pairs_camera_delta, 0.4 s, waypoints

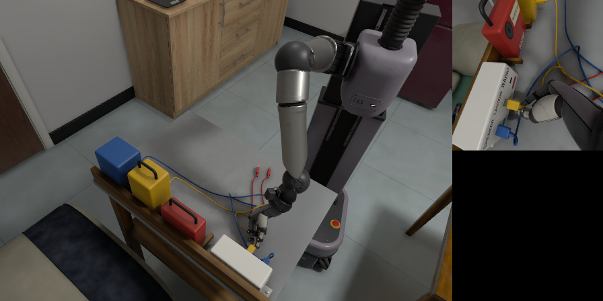R 77 246 804, -19 96 -23, -61 7 79, 0, tips 11 32 105, 13 48 105, 5 37 61, -8 34 54. Base. Camera 788, 7 -68 -73

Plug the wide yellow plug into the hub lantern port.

position x=-2 y=+1 z=-2 rotation rx=+0.0 ry=+0.0 rz=+0.0 thumb thumb_x=+1 thumb_y=+2 thumb_z=-1 index index_x=+0 index_y=-2 index_z=-1 middle middle_x=+0 middle_y=+0 middle_z=+0 ring ring_x=+0 ring_y=+0 ring_z=-1 | base forward=+0 left=+0 turn_left=+0.0
